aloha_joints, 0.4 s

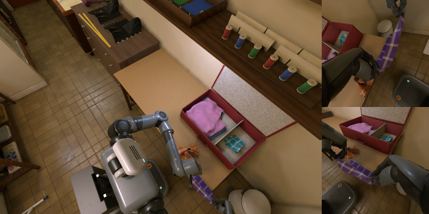R joints -48 92 20 105 -48 52 151, 370 -351 159, -35 41 -84, 91 35 -21, 0, tips 18 42 124, 24 52 125, 6 42 122, -14 43 56. L joints 58 14 -73 117 45 -100 79, 343 -148 140, -33 14 -93, -85 38 36, 0, tips 17 -41 123, 25 -59 123, 6 -49 125, -14 -43 56. Torso joints 660. Base. Camera 132 -132 1218, 24 40 -88, 86 -51 0
[1.016, 0.253, -1.267, 2.037, 0.794, -1.739, 1.381, 0.00, 0.017, -0.041, 0.123, 0.025, -0.059, 0.123, 0.006, -0.049, 0.125, -0.014, -0.043, 0.056, -0.846, 1.607, 0.355, 1.834, -0.831, 0.911, 2.634, 0.00, 0.018, 0.042, 0.124, 0.024, 0.052, 0.125, 0.006, 0.042, 0.122, -0.014, 0.043, 0.056, 0.660, 0.000, 0.000, 0.000]

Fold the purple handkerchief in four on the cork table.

[1.005, 0.256, -1.284, 2.029, 0.778, -1.722, 1.380, 0.00, 0.022, -0.074, 0.106, 0.024, -0.047, 0.118, 0.006, -0.031, 0.114, -0.013, -0.043, 0.056, -0.827, 1.618, 0.308, 1.829, -0.815, 0.886, 2.611, 0.00, 0.022, 0.077, 0.105, 0.022, 0.030, 0.115, 0.006, 0.032, 0.115, -0.013, 0.042, 0.057, 0.659, 0.000, 0.000, 0.000]
